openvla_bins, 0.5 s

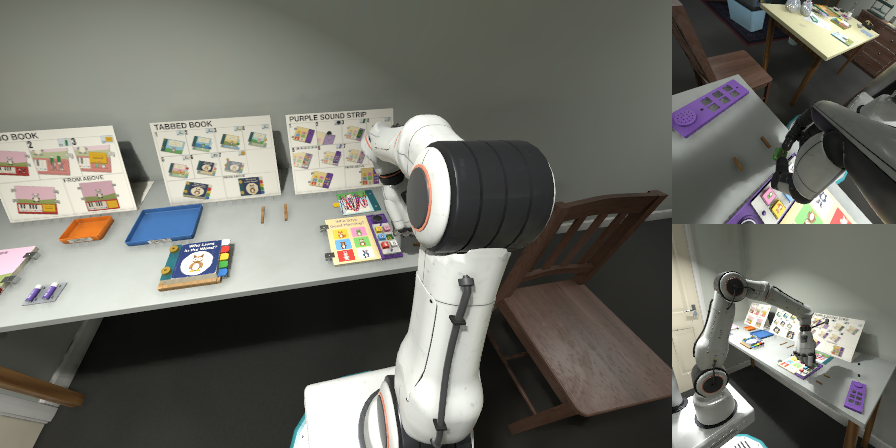R 220 11 788, 6 47 88, 56 71 -43, 4, tips 25 48 154, 26 83 157, 9 64 89, -14 61 80, -31 59 72. Base. Camera 639, 0 -71 -70

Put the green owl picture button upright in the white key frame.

102 134 141 82 155 181 0 128 128 128 128 128 128 128 128 128 128 128 128 128 128 128 128 128 128
